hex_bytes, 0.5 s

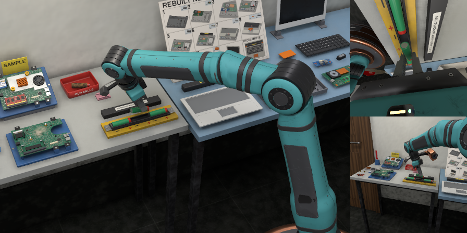R -67 1281 1497, 31 93 18, -48 -1 88, 17. Camera 1351, 2 66 75, 100 -4 0

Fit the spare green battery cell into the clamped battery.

80B7F581182C80B858FFF
